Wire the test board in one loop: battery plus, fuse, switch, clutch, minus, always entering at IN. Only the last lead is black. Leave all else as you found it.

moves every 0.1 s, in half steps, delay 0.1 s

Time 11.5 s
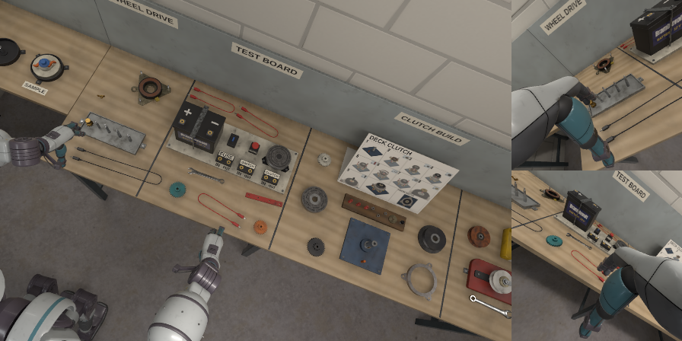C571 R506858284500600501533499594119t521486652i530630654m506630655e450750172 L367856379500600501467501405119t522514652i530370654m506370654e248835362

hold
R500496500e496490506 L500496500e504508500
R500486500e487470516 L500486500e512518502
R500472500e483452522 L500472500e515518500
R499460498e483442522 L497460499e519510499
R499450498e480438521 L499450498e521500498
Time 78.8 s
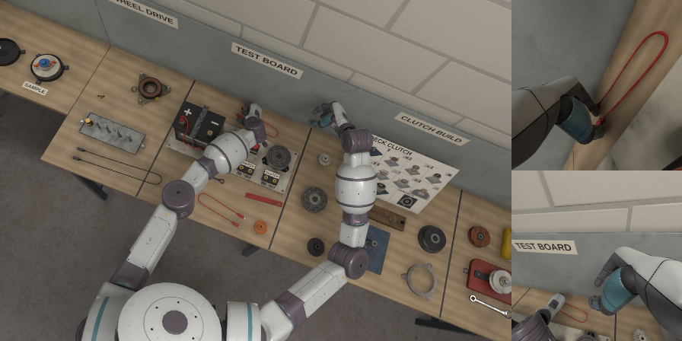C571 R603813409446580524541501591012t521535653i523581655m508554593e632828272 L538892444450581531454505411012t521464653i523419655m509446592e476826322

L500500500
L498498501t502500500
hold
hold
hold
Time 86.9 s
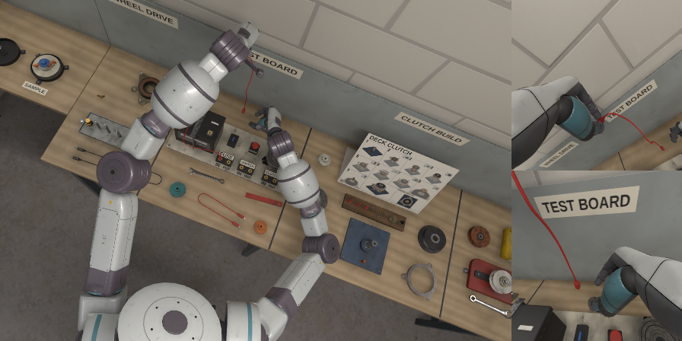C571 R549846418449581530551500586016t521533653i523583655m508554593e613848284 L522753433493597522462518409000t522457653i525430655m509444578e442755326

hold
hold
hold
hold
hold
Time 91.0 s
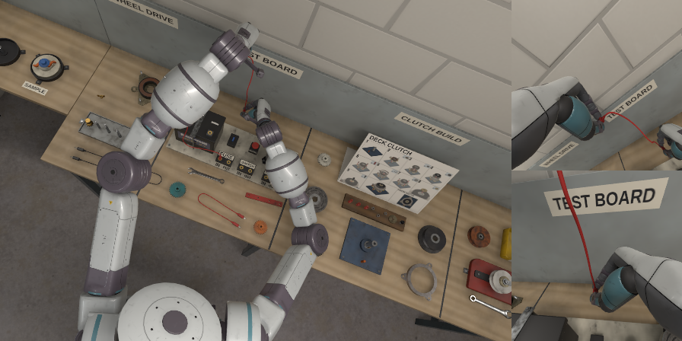C571 R539848428449581530551500586000t521542653i525569654m509554583e603849293 L522753432493597522462518409000t523457653i525430655m509444578e441756326

R510500477e523498482 L499548477497496488500
R516502465500498500500 L497574467495496483500
R521504455500496500500t503516495m500501498 L496588458494496479500
R526510446 L496598454494494479500e412572516
R529510443500496500500 L498598453491494478500
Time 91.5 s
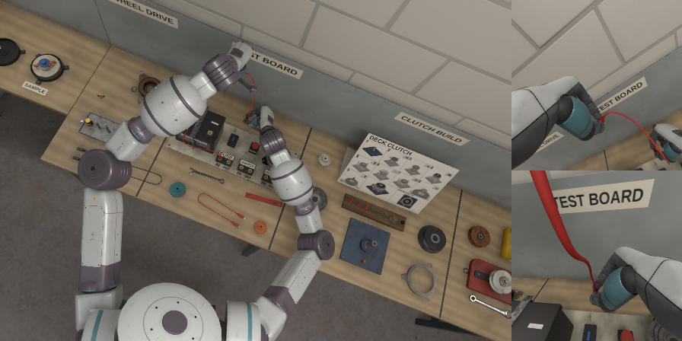C571 R543849417449581530550499587000t521542653i525569654m509555579e612850285 L522773423507598519469521407000t523457653i525430655m509444578e421771331

R532510440498494501500 L499598451491494478500
R532510440 L499598451492494475500
R530512440498496501500e548496444 L499600451492494475500e436582496
R528514441500494500500 L499600449489492474500e441584494
R530512440500492500500 L500596446489488474500e446582489
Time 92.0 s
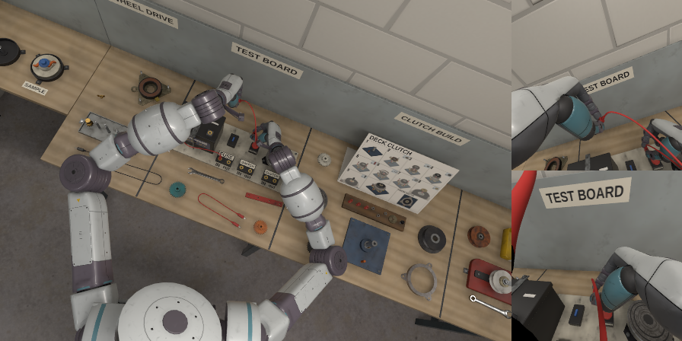C571 R551852401448581528546499589000t521542653i525569654m509555579e624851270 L523799409528595514480520404000t523457653i525430655m509444578e402794332

R532514440498490501500 L499598444491486473500e450584488
R532512442498488501500 L501596444491484473500e455586484
R531516444498488501500 L500594442491482471500e462592481
R534514445500488500500 L502586441490480470500t502483494e465588478
R534522445498488501500 L501592439490480470500e468592474
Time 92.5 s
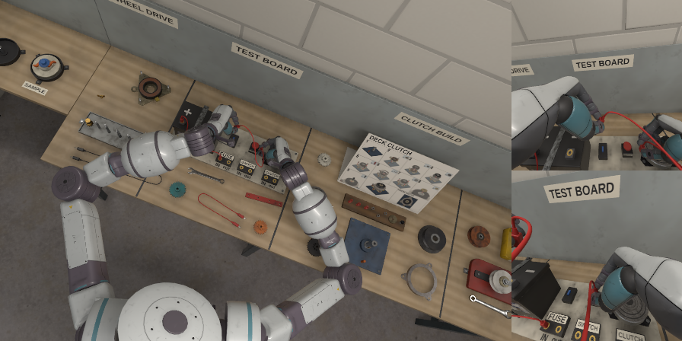C571 R559856385446581522537499593000t521542653i525569654m509555579e636847252 L524824394550585513500515401000t523457653i525430655m509444578e390818327

R538522450498488501500 L499588438491480471500e470592469
R539528452498488501500 L498590436491480471500e474596463
R540532456500488500500 L497590434491480471500e476600458
R540536460500488500500 L497590434492480471500e480602452
R540538465498490501500 L499590444492482471500e488602449
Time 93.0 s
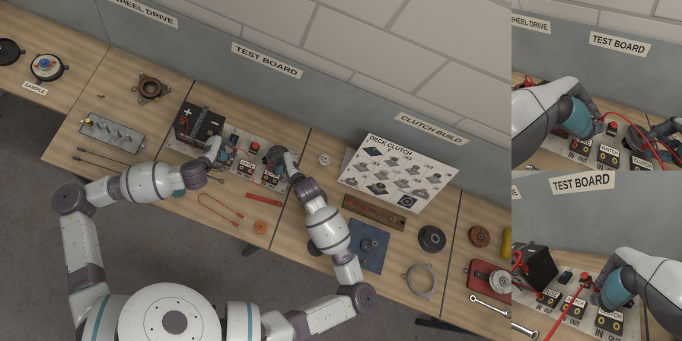C571 R569864372444581516527499596000t521542653i525569654m509555579e645839235 L524847376569570519522504403000t523456653i525430655m509444578e383844316

R538538467498490501500 L503590460491482473500e497596450
R534536471498490501500 L515592490494486481500e512580461
R530528477500492500500 L526586517497492488500e524560473
R524522484 L526570528497496493500e526542485
R517518489500496500500 L518548523498496494500e520528492
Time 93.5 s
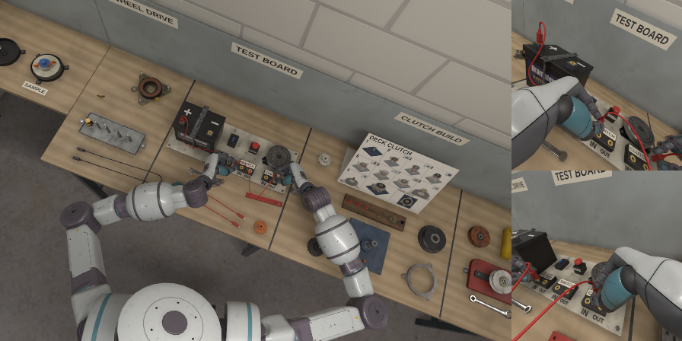C571 R578872364443581512520500598000t521542653i525569654m509555579e649833226 L528869374578558523532495405000t523456653i525430655m509444578e386863307

R508508493t504516495i502486495m500501500 L507524512
L502508504
hold
hold
hold
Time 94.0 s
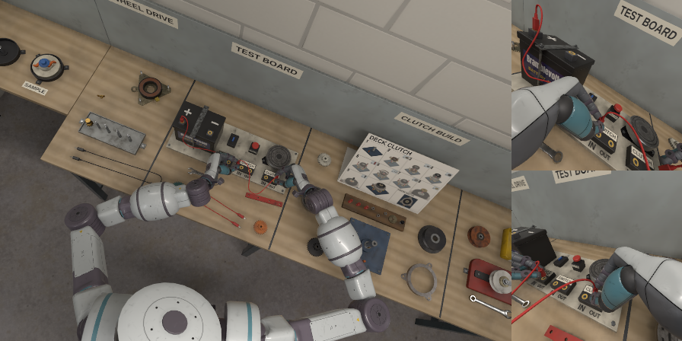C571 R579873363443581512519499598000t521543653i524569655m509556579e649832225 L529872376578557524533494406000t523456653i525430655m509444578e388865307

hold
hold
L509506501
L518514501
L522518502
L520518501
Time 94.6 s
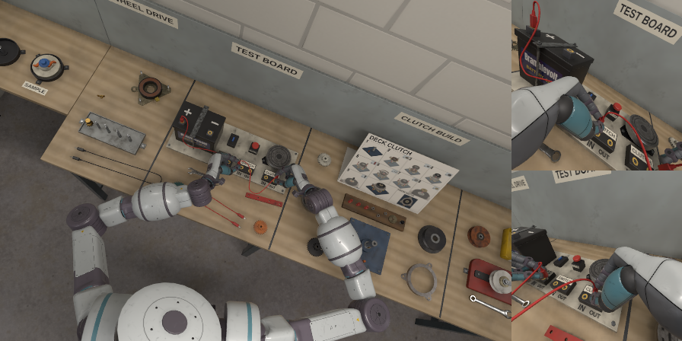C571 R579873363443581511519499598000t521543653i524569655m509556579e649832225 L532874376578558524533494406000t523456653i525430655m509444578e391867307

L515516500
L511512500
L504506500
hold
hold
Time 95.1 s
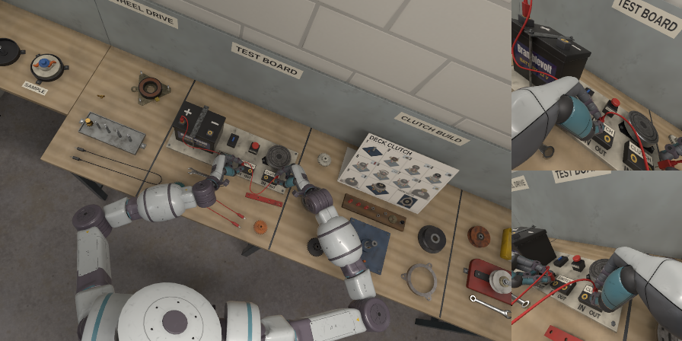C571 R579873364443581511519499598000t521543653i524569655m509556579e649832225 L535878376578558524533494406000t523456653i525430655m509444578e393869306

hold
L500502500
L498506501
L498510501e496496500
L500510500
L500510500
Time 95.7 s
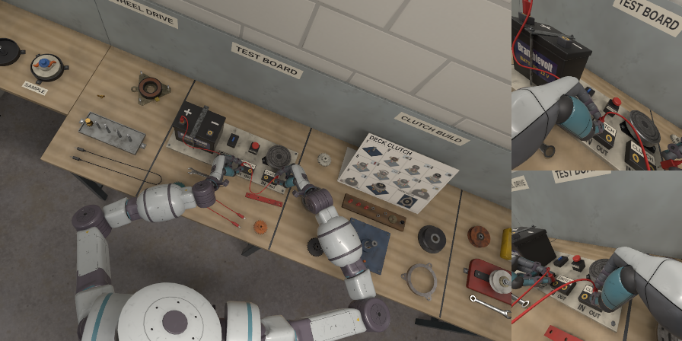C571 R579873364443581512519499598000t521543653i524569655m509556579e649832225 L535879377578558524533495406000t523456653i525430655m509444578e393868306

L500512500
L500510500
L500512500
L501514502
L501496502
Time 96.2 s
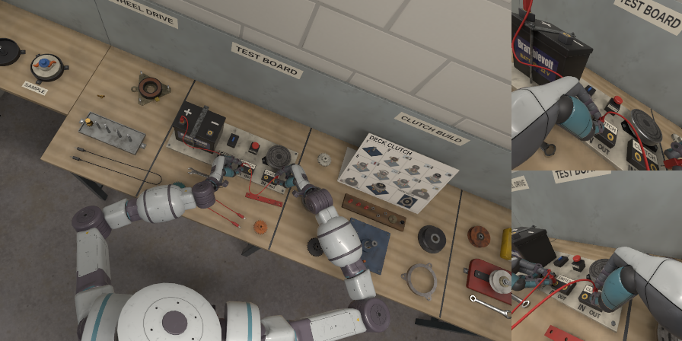C571 R579873363443581511519499598000t521543653i524569655m509556579e649832225 L535881377578557524533495406000t523456653i526430655m509444578e393870305

Lt501484495
hold
hold
hold
hold
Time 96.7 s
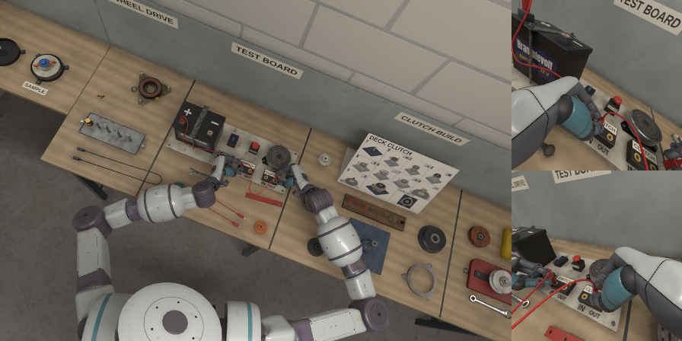C571 R579873364443581511519499598000t521543653i524569655m509556579e649832225 L535881377578558524533494406000t522457653i525430655m509444578e393870305

L500500500t503475491i503524490m500500501
Lt504469487i505530486
Lt504468487
Li506531486
Lt504471488i505528487m500500499
L500502500t504478492i504522491
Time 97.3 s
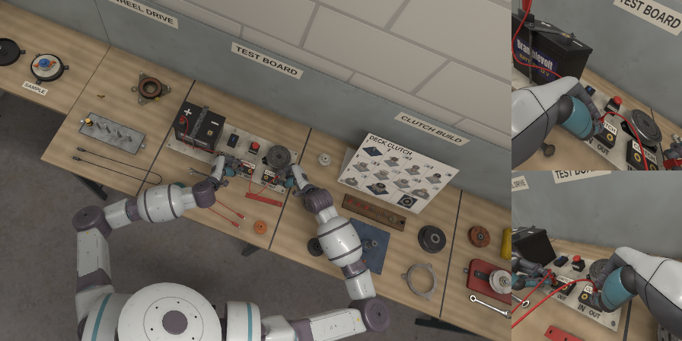C571 R579873364443581511519499598000t521543653i524569655m509556579e649832225 L535881377578558524533495406000t522456653i524430655m509444579e393870305

L500504500t502484495i502515495m500499498
L500508500t502486496m500500499
L500512500t502484495i502516494
L500514500t503480493i504520492m500500501
L500516500t503477491i504522491m500500501
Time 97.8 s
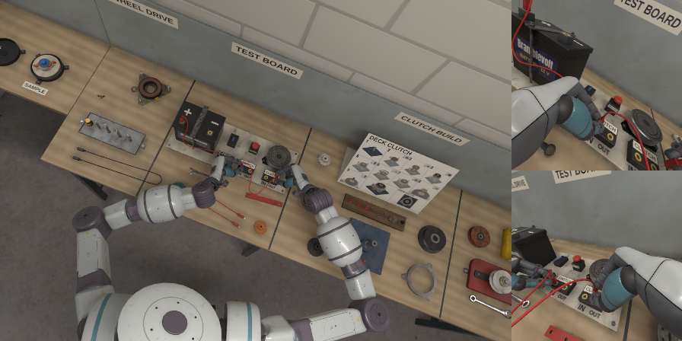C571 R579873363443581511519499598000t521543653i524569655m509556579e649832225 L535881376578557524533495406000t523457653i524430655m509444577e393870305

L501518502t502473490i504525490
L503518501t502470488i504528488
L503520501t502468486i504531485
L503522503i500532484
L503520503
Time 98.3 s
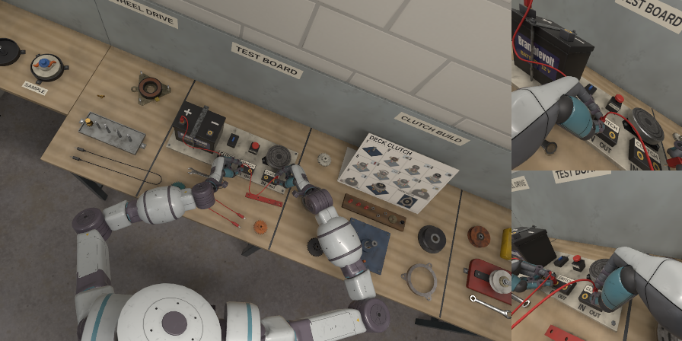C571 R579873363443581512519499598000t521543653i524569655m509556579e649832225 L534883376579557524533495406000t523455653i526431655m509444578e393872304

L501524502t502469487e500500500
hold
L502502504500500500500
L501502502499500503500
hold
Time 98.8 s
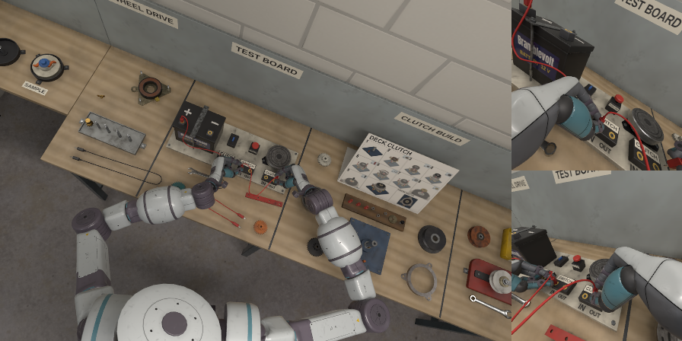C571 R579873363443581511519500598000t521543653i524569655m509556579e649832225 L535883376579556524532495406000t522456653i525431655m509444578e392871304

hold
L501506502
hold
Lt503472489i505529486
L500502500498500501500t501487496i502514495
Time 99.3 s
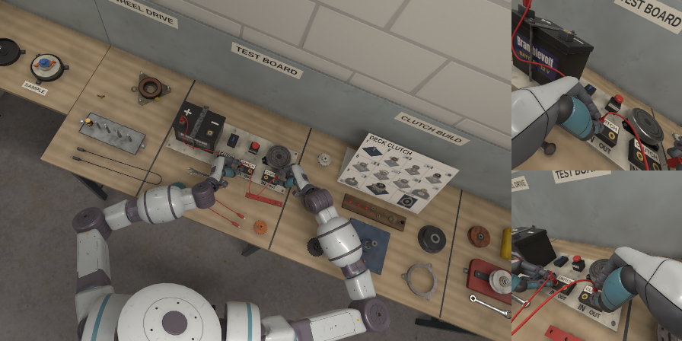C571 R579873363443581512519499598000t521543653i524569655m509556579e649832225 L535883377579557524532495406000t522456653i525431655m509444578e393871304

L500500500t500501500i500499500
L500498500
L500496500
R481498497 L492486497t500500499i500500499
R458492491 L480474493t501501500i500499500
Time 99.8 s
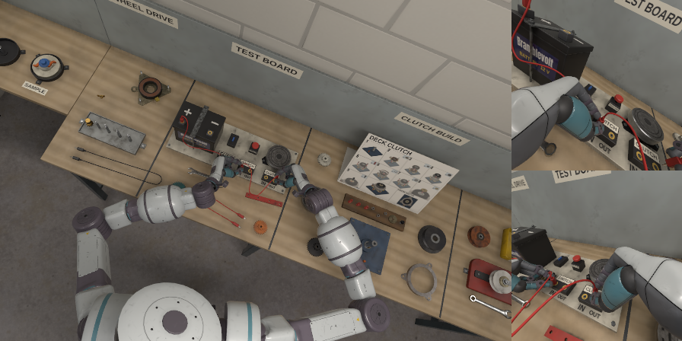C571 R578873363443581511519500598000t521543653i524569655m509556579e649832225 L534882376578557524532495406001t522458653i525428656m509444578e392870304

R429486485500498500500t505516495 L464460491t500505500i499494500m500501502
R411482482 L454448486t500508501i499490500m500501507e455472501
R400482482500498500500 L441448492500504500500t499506500m500500506e439460499
R397480486500496500500 L429454501501508502500t500503500i499496499m500503507e425454491
R396480493 L421460508501510502500i499499500m500501507e418450484
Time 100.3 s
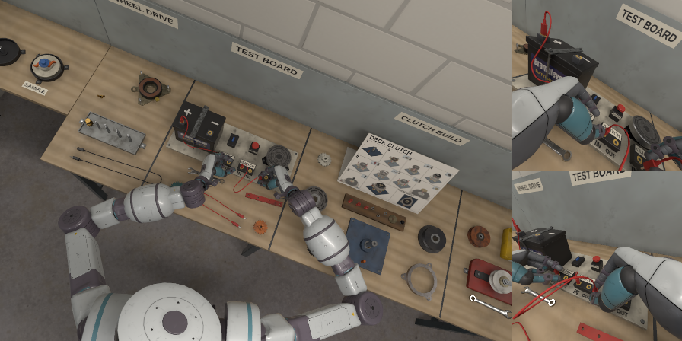C571 R554868359442581511517499599000t523543653i524569655m509556579e645841232 L520869374579558522531495405012t522465653i524420655m509445585e378862304

R393484498 L419466509500512500500e416448480
R394486504498498501500 L418470510500512500500m500498504e415446476
R397486512 L415472513498512501500m500500503
R422496536500496500500 L414474517501512502500m500500502
R455512564 L415478519501512502500
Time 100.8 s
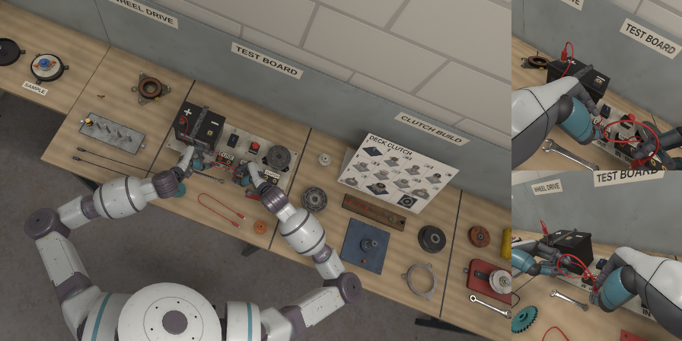C571 R527865363442581509515500599000t523543653i524569655m509556579e632856251 L498861378580559514521496402012t522465653i523420655m509446592e357849297

R494526580e464518549 L421486519500512500500e434444466
R525532583t500515495i503484494e479506532 L430488518500512500500
R535528570e487502520 L443490514500510500500
R529522551 L457492511500506500500
R518512529 L474494506
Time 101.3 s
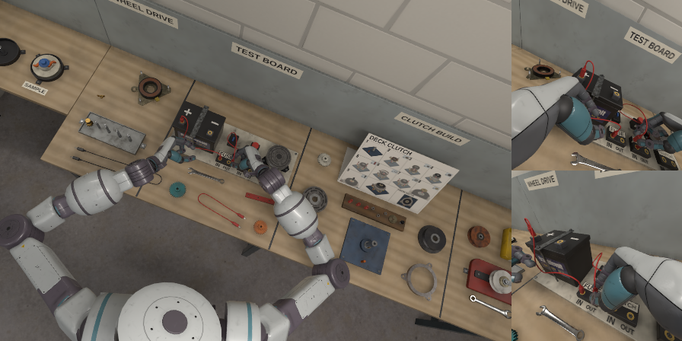C571 R531871382442581508514501599000t521543652i525569655m509556579e625858261 L481858382581559507512496401012t522465653i523420655m509446592e343837290

hold
hold
hold
L500502500
hold
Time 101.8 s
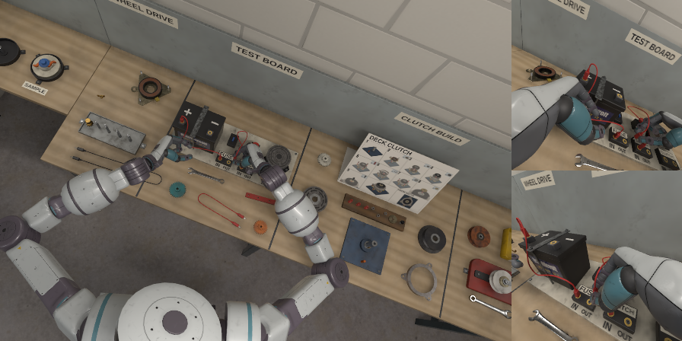C571 R532872383442581508514500599000t521543652i525569655m509556579e625858261 L479857382581559507512496401012t522465653i523420655m509446592e342836289

hold
L500502500
hold
hold
R487510501
R475520502t503523492i504476490
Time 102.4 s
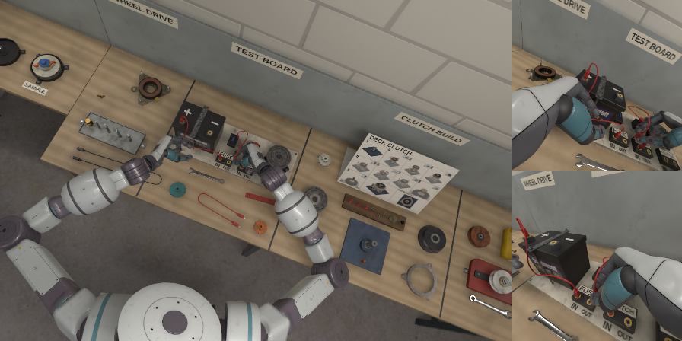C571 R532872383442581508515500599000t521543652i525569655m509556579e624859261 L479858382580559507512496401012t522465653i523420655m509446592e342836289

R473522502t504529489i505470486
R480516504t504530488i506469485
R490510502
Rt505530488 L500500500
hold
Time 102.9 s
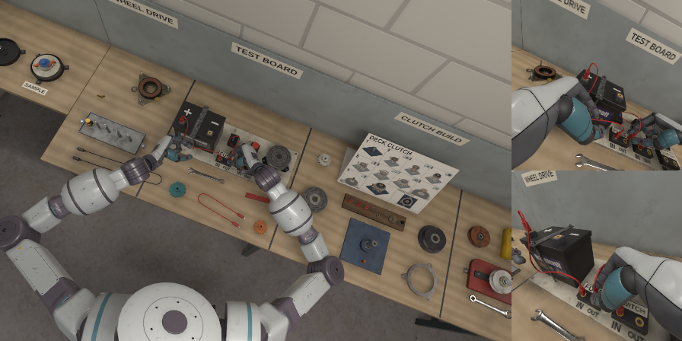C571 R526877384442581508515500599000t520543652i525568655m509556579e622862263 L479858382580559507512496401012t522465653i523420655m509446592e342836289

hold
hold
R497504499497500499500
R497508497
R497510497497500499500
R499510498
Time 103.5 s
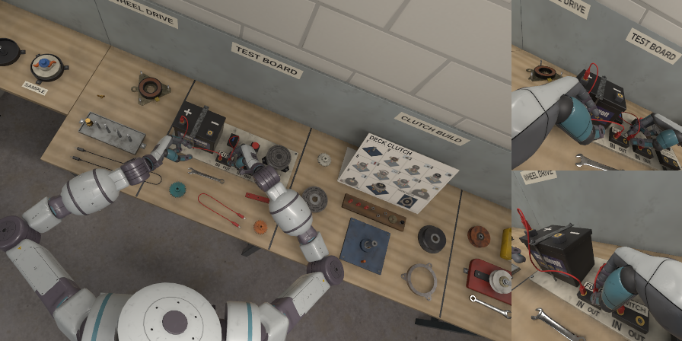C571 R526878383442581507515501599000t520543652i525568655m509556579e621862263 L479858382580559507512496401012t522465653i523420655m509446592e342836289

R500510500
R500512500
R500514500
R500514500
hold
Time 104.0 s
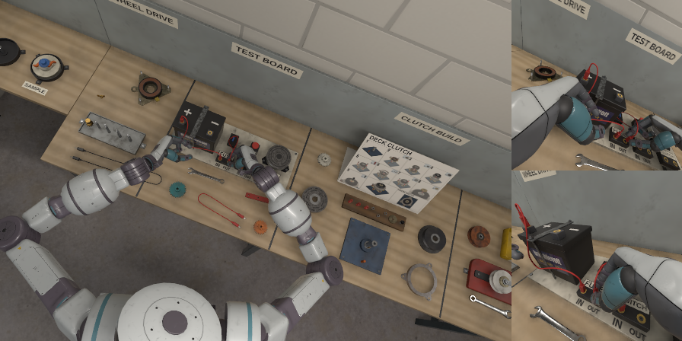C571 R526880383442581507515502599000t519544652i525568655m509556579e621863262 L479858382580559507512496401012t522465653i523420655m509446592e342836289

R500500500
hold
hold
hold
hold
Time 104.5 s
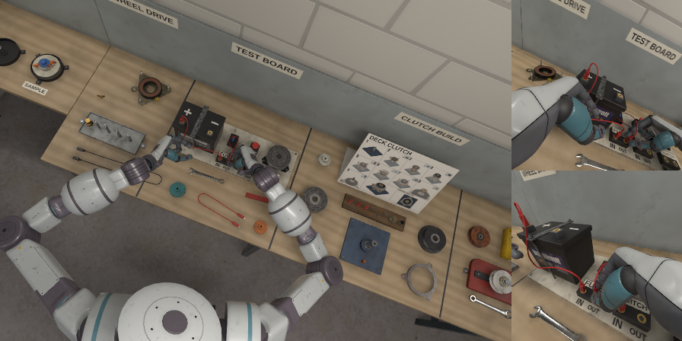C571 R526880383443582507515502599000t519544652i525568655m509556579e621863262 L479858382580559507512496401012t522465653i523420655m509446592e342836289

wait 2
R500502500
R502504499
R502510499
R500514500
R500518500
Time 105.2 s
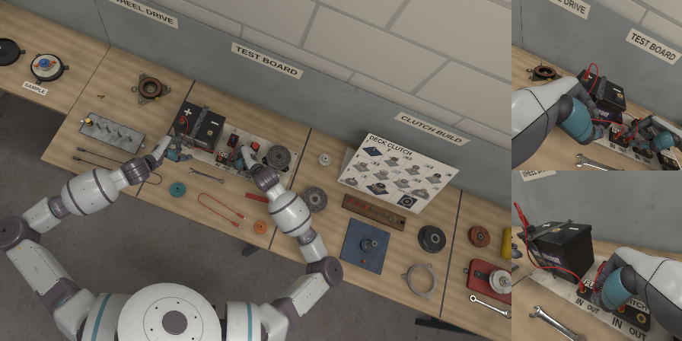C571 R526880383442581507515502599000t520544652i525568655m509556579e621863262 L479858382581559507512496401012t522465653i523420655m509446592e342836289

R500522500
R500524500
R500526500
R500526500
R499526498499500498500
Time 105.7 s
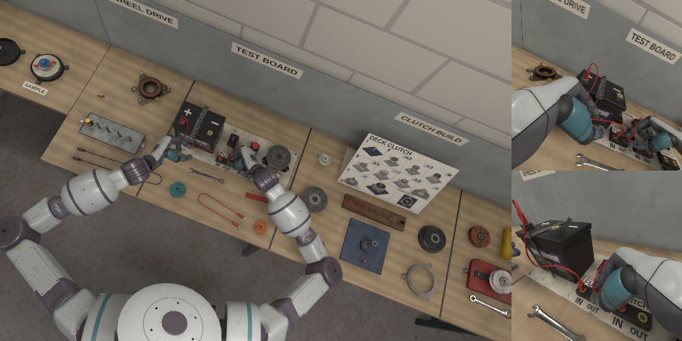C571 R526882383442581508515501599000t521544652i525569655m509556579e621864262 L479858382581559507512496401012t522465653i523420655m509446592e342836289

R499526498
R501502502
hold
R500504500500500500500
hold
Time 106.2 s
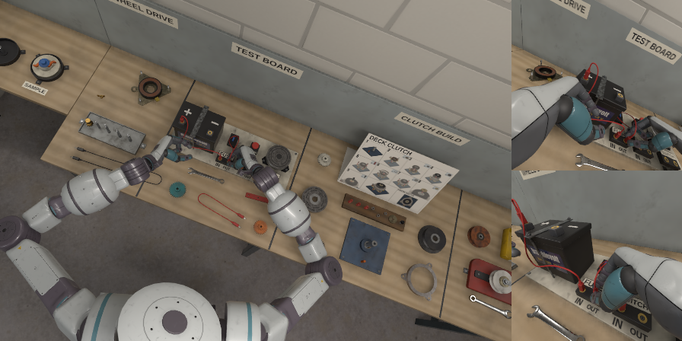C571 R526882383442581507515501599000t520544652i525569655m509556579e621864262 L479858382581559507512496401012t522465653i523420655m509446592e342836289

hold
hold
Rt504527490i505472487m500500501
R501502497t503513496i502487495m500501504
Rt501498500i499505499m500496508
R502496499t501492501i498511500m500500509 L500500500
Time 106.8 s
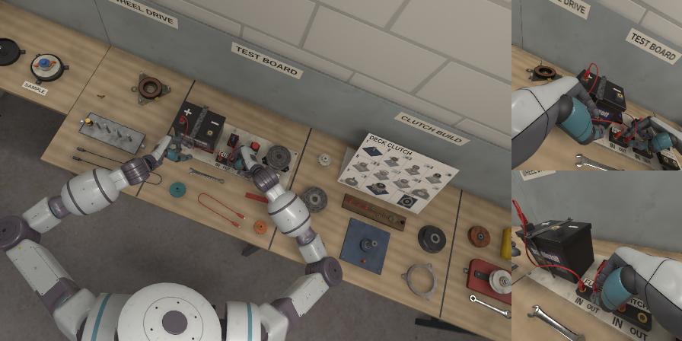C571 R526882383442581508515501599000t520544652i525570655m509556581e621864262 L479858382581559507512496401012t522465653i523420655m509446592e342836289

R510480498t501491501i498512500m500499505 L500488500
R521458498t501491501i499510500m500500503 L500474500
R529436497t500497500i499503500m500500503 L500464500
R529420497 L500458500
R519408499t500501500m500500503 L500448500
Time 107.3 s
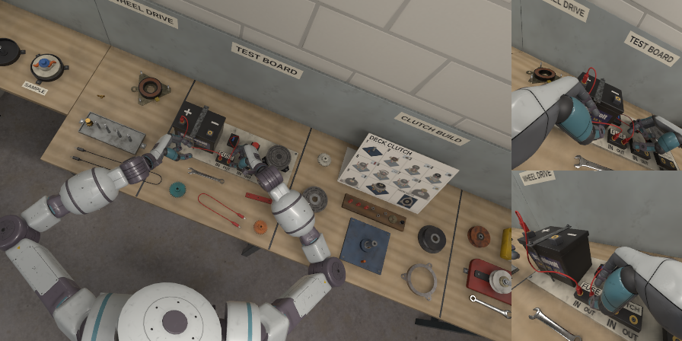C571 R531871383442581508515501599013t521535653i523582654m509554590e624858262 L479852382580559507512496401012t522465653i523420655m509446592e342834290

R509402501i500499500e509456529 L500444500e497470510
R501402502i500499500m500500502e505454533 L500444500
R500402500 L500448500
R500406500 L500454500
R500416500 L502462499
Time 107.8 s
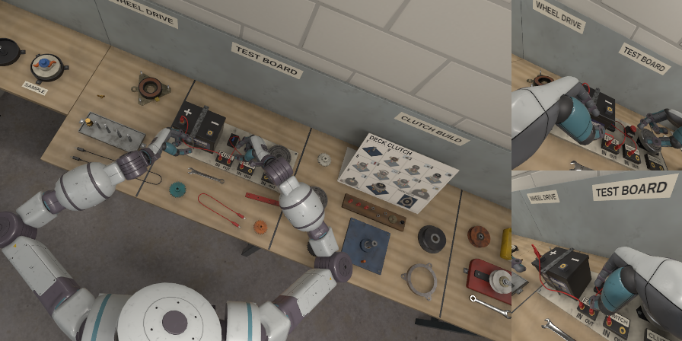C571 R532845382442581508515501599012t521535653i523581655m509554593e626848270 L479838382581559507512496401012t522465653i523420655m509446592e342827292

R498432501 L500470500
R498452501 L500478500
R498476501 L500488500
hold
R500502500499500498500
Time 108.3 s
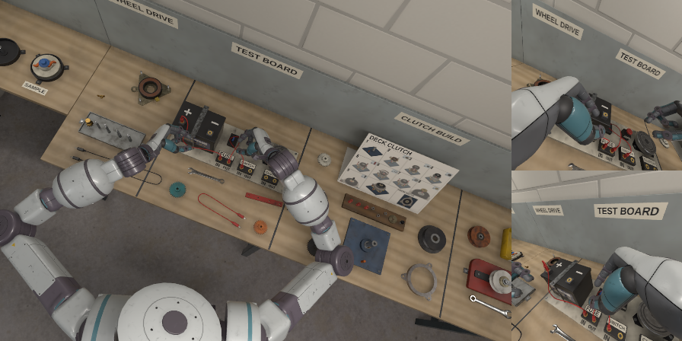C571 R532831382442581508515501599012t521535653i523581655m509555593e625843274 L479831382580559507512496401012t522465653i523420655m509446592e342825293

hold
hold
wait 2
L500498500
hold
hold
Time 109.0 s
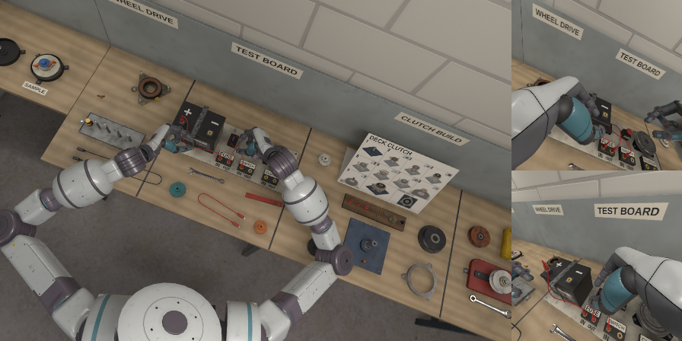C571 R532832382443582507515501599012t521535653i523581655m509555593e625843274 L479831382581559507512496401012t522465653i523420655m509446592e342825293

hold
B498501497
B490505488
B479510476
B468515463
B459520453
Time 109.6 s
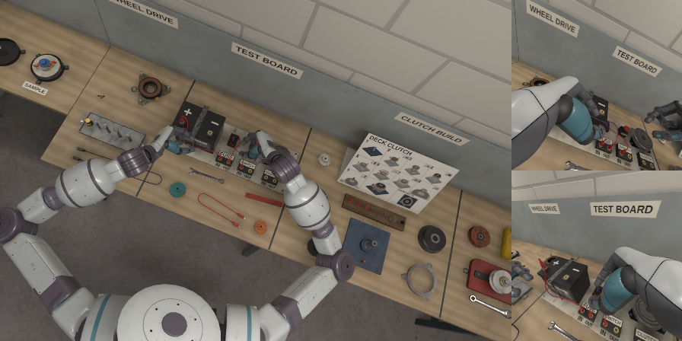C571 R538833375443582509519502598012t521535653i523581655m509555593e625843257 L486832377581559503507496400012t522465653i523420655m509446592e344825294

B452524444
B447527437
L498500501 B443530432
B442531431
R497498499 B443530432
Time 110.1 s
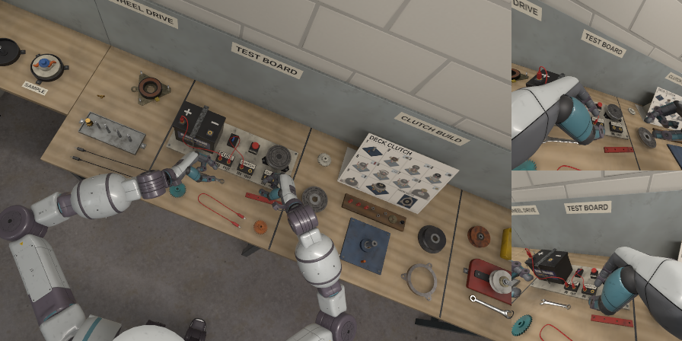C571 R560832331447582523541502591012t521535653i523581655m509555593e618843194 L509831345579559485484496401012t522465653i523420655m509446592e354825297

B446528435
B450526441
B457522449
B465517459
B475512470
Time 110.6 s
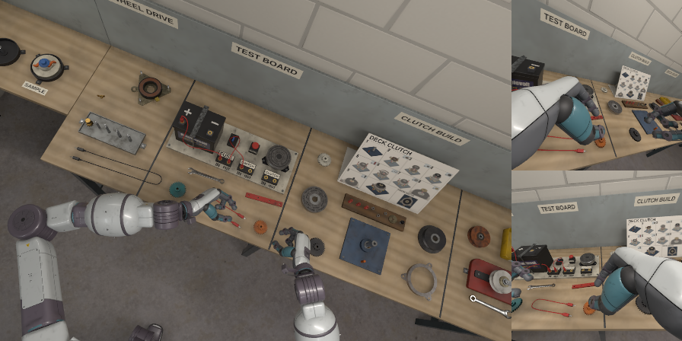C571 R571831284454582534560501580012t521535653i523581655m509555593e599843142 L524831309574559468463497407012t522465653i523420655m509446592e362825298

B486507483
hold
hold
hold
hold
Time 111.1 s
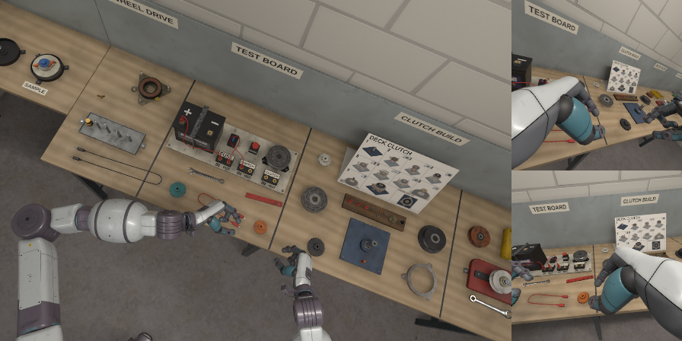C571 R572832276455582536564501577012t521535653i523581655m509555593e595843136 L527831303573559465459496409012t522465653i523420655m509446592e363825298

hold
hold
hold
hold
hold
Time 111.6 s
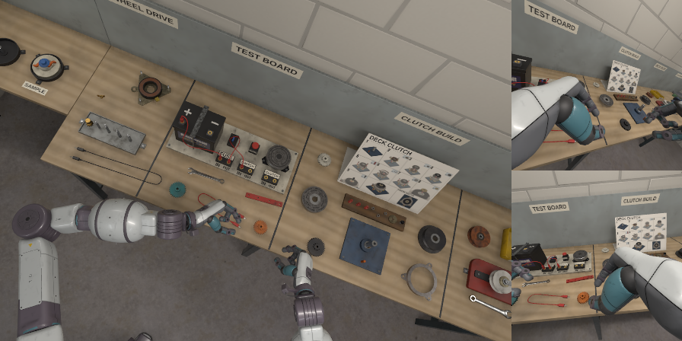C571 R572832276455582536564501577012t521535653i523581655m509555593e595843135 L526831303573559465459496409012t522465653i523420655m509446592e363825298

hold
R494500511498500494500 L489498511501500502500
R486502525494498490500 L478498526
R474508537488498481500 L467496541502498504500
R467516541485498474500 L460498551502498506500
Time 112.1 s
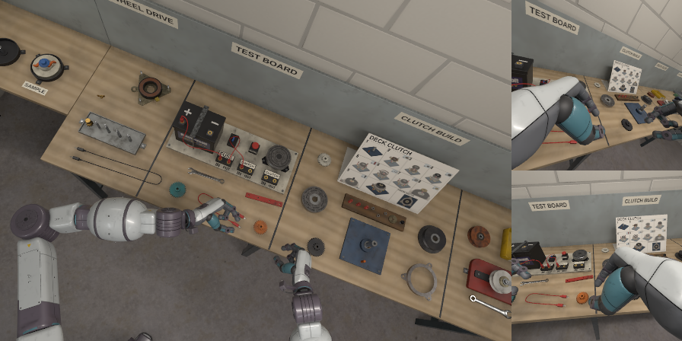C571 R571832279459585533563501578012t521535653i523581655m509555593e595842143 L524831306572560465459496409012t522465653i523420655m509446592e360823297

R463518543482496471500 L455496555504498505500
R463518541481496469500 L452496556504498505500e466478490
R463518541481496469500 L452494556503498507500e464474491
R463520543481496469500 L452494558503496507500e468476491
R462522544481496469500 L454496557502498506500
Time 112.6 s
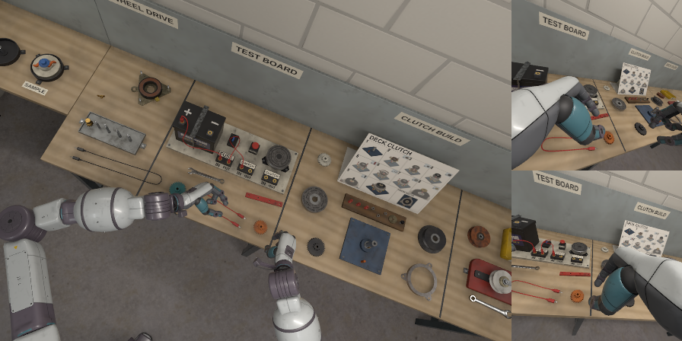C571 R562838290483597515560498580012t521535653i523581655m509555593e591836165 L511830322569565469461497408012t522465653i523420655m509446592e351818295

R462526545483496468500 L453496560502498506500
R460530546483498468500 L452494558505498507500
R461534548481498469500e465472583 L452494558505496507500
R458540551481498469500e458472584 L452496558505496507500
R459546553481500469500 L452496558503498507500
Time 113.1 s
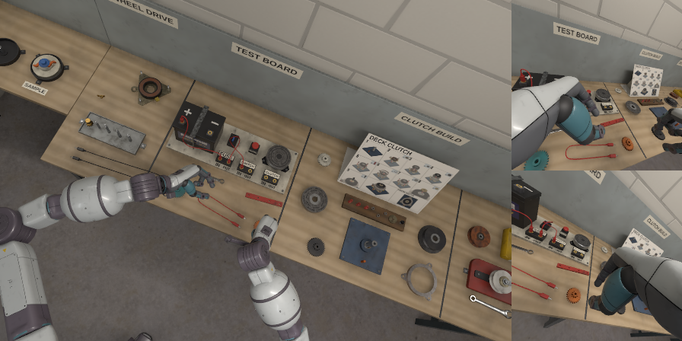C571 R553846302511599497557496582012t521535653i523581655m509555593e583829187 L499829338566570472464498407012t522465653i523420655m509446592e345815292

R456552557481500469500 L452496558502498506500
R457560559481500469500 L454498557502498506500
R457562559483500468500 L454498557505498507500e487488494
R459562558483500468500 L452494558505496507500e490482497
R463562552483500468500 L452494558505496507500
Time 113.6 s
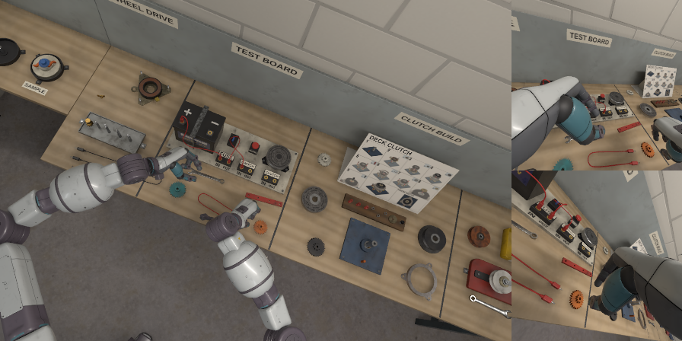C571 R543861317539590479556495583012t521535653i523581655m509555593e564826210 L486828354562574476465498406012t522465653i523420655m509446592e341811291

R467566546484500470500e419498567 L454496557502498506500
R474574537485500474500e428506551 L460496551502498506500
R482580525488500481500e441522535 L465496542504498505500
R491574510492500486500e460530518 L474498532
R499554503496498491500e478522509 L484496524502498504500
